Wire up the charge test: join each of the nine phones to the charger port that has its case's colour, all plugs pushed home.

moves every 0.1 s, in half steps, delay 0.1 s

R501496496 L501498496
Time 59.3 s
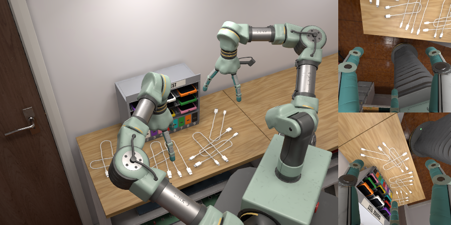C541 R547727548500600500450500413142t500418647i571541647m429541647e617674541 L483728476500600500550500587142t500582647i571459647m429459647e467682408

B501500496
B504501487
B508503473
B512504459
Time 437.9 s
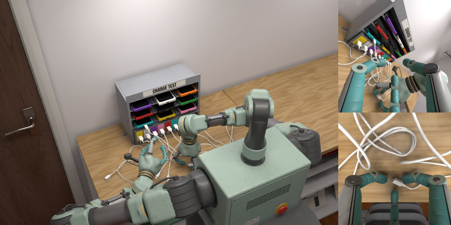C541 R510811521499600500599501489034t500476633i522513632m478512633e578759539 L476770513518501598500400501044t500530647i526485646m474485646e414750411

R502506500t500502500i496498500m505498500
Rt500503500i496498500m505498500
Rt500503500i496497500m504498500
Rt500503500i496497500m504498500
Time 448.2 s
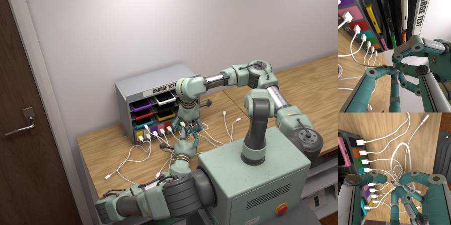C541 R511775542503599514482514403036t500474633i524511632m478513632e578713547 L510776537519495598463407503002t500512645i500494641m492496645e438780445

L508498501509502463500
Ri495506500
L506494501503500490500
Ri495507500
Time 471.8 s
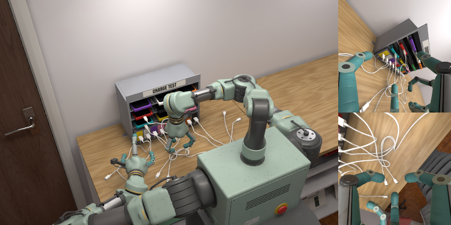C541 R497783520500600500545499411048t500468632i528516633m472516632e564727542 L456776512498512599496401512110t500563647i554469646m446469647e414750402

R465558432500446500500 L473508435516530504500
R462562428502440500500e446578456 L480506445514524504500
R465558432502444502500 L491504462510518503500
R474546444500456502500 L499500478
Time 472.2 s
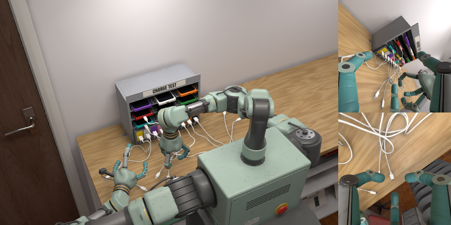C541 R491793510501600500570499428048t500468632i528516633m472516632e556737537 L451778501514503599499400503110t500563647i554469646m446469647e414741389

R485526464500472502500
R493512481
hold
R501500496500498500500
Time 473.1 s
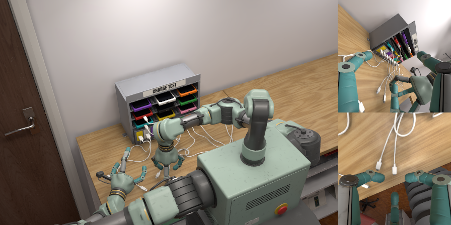C541 R487799502500600500583500444048t500468632i528516633m472516632e550744532 L450778499518501598500400501110t500563647i554469646m446469647e415739387

R504496501 L504496501
hold
L504496501
L504496501
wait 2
R503520496t500504500i496497500m504497500
R501544496
R501562494500502500500i495497500
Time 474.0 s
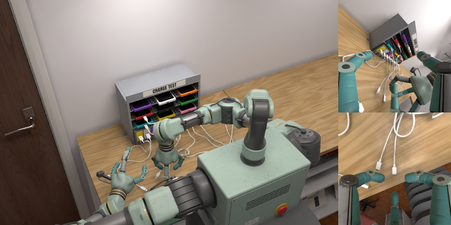C541 R487800502500600500583500444047t500469632i527516633m473516632e551745532 L450778499518501598500400501110t500563647i554469646m446469647e415740387

R501562494t500505500i495497500m504498500
R503550496t500506500i495498500m504498500
R503536496i495497500m504498500
R502524498i495497500m504498500
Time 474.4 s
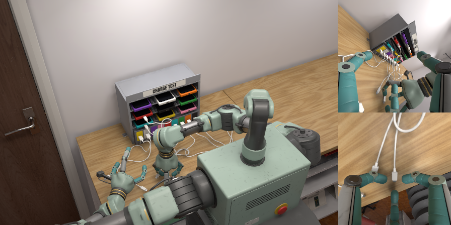C541 R487809502501600500583499444034t500475632i521512633m478513632e551752530 L450778499518501598500400501110t500563647i554469646m446469647e415740387

R502514498t500502500i495497499m504498500
Rt500502500i495497499m504498500
R504506499500500500500t500503501i495497500m504498500
Rt500503501i496498500m504498500
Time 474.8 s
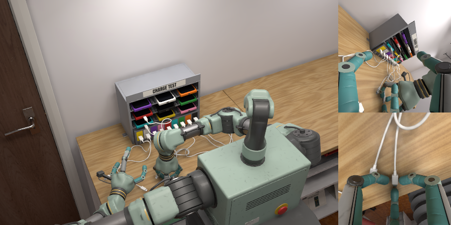C541 R487812502500600500583501444023t500479632i515509632m483510632e552754529 L450778499518501598500400501110t500563647i554469646m446469647e415740387

Rt500504500i496498500m504497500
Rt500504500i496498500m504497500
Rt500504500i496498500m504497500
Rt500499500i499499499m501500499
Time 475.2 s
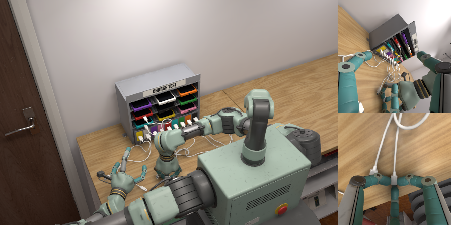C541 R487812502499600500582501443015t500483632i512507633m486508633e552755529 L450778499518501598500400501110t500563647i554469646m446469647e415740387

Rt500502498i496497496m503498497
Rt500504497i493495494m506497495
Rt500506497i492494493m508496495
hold
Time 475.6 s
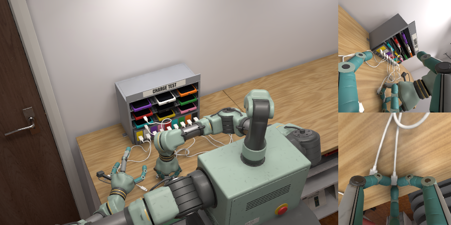C541 R487813502499600500583501444014t500483632i511508633m488507631e552755529 L450778499518501598500400501110t500563647i554469646m446469647e415740387

Ri492493494m505498498
Ri493491494m502499499 Lt500498500i499501500m501500500
R502494500 Lt500488500i491505500m508505500
R502482500 Lt500486500i489506500m510506500
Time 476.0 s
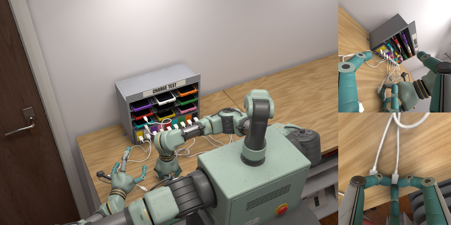C541 R487813502499600500583501444011t500484632i510509632m491505630e552755529 L450778499518501598500400501109t500563647i554469646m446469647e415740387

R504464501500502500500 Lt500490500i489506500m510506500
R506442503500508500500i494490493m502500499 Li489506500m510506500
R513434510500524500500 Lt500498500i489506500m510506500
R519438521500546500500e510446526 Lt500497500i490506500m510506500
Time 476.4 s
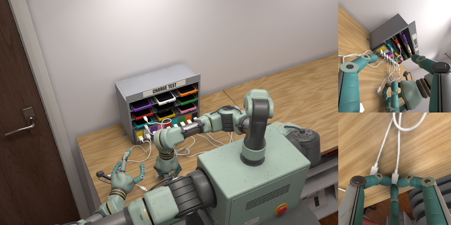C541 R487809502500600500582500443010t500484632i510509632m491505630e552752530 L450778499518501598500400501084t500550647i543475646m457475647e415740387

R528452530500570500500t500505496i495489493m502501500e522450529 Lt500493500i490506500m510506500
R533464539500588500500e530456531 Lt500488500i490506500m511506500
R538474544498598500500 Lt500488500i496502500m505503500
R540478546498604500500 Lt500487500i496502500m505503500
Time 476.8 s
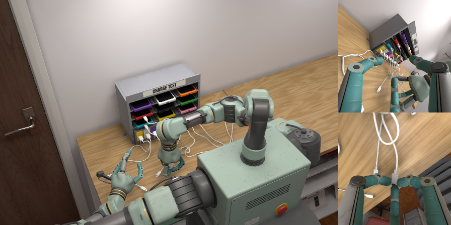C541 R490801506500600500560500420011t500483632i510508632m491506630e554743535 L450778499518501598500400501061t500544647i531482647m468482647e415739387

R540480546498606500500t500507496i494489493m500500501 Lt500494498i493504498m508504498
R540480546500608500500 Lt500483494i476514490m524514490
R540480548500608498500 Lt500494498i494504498m507504498
R540480548500608500500 Lt500484495i485509493m515509493
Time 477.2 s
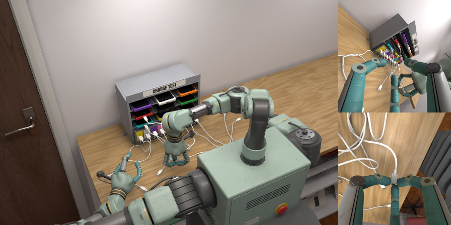C541 R496798513500600500508500400011t500483632i510508632m492506631e561736540 L450778499518501598500400501037t500530645i521488644m479488645e415739387

R540480548500608500500e543460522 L512498502t500506503i512493505m487493505
R540480548500608500500e544462520 L523500507
R540480548500608500500e542462518 L550502519
R540480548500608500500i495489493m499500501e542460516 L576506533m494496502
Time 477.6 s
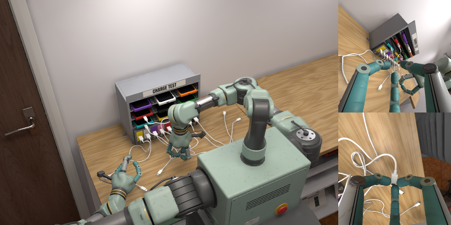C541 R502795521500600500451500413011t500483632i510507632m492506631e568729544 L451778499518501598500400501032t500526645i520489645m480489645e415740388

R540482548498608500500 L603510545
R540480548498608500500 L620512552
R540482546498608498500 L631514555
R540480546500608498500 L635514558
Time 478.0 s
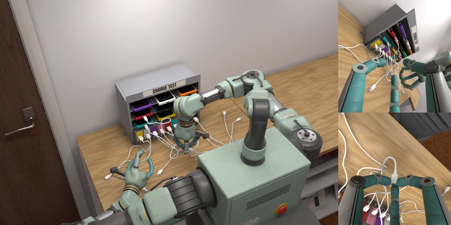C541 R508792529500600499411500455011t500483632i510507632m491506632e575722546 L464780506518501598500400501043t500530646i525485646m474485647e416752396

R540480546500608498500 L635514558
R540480548500606500500 L637516558
R538480546500604500500 L637516558
R536482546500600500500 L637516558
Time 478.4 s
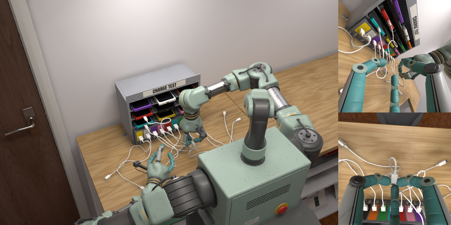C541 R514790536501600499401501512011t500483632i510507632m491506632e581715548 L485782515518501598500400501043t500530646i525485646m474485647e423770411

R533484537500586500500i495490493m499499500 L631514557
R526488530500566500500 L626512554
R516490516500542500500t500506496i495491494m505497495 L607512546
L582508532e564538564
